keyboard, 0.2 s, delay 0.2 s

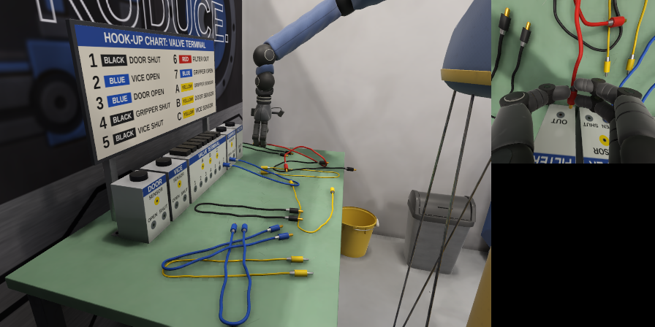R 67 356 1240, -4 100 2, -23 1 -97, 5, tips 0 -16 158, 15 10 160, -15 13 160. Base. Camera 1287, 0 33 94, 100 0 0

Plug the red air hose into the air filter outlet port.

> a14 f16 w5 x5
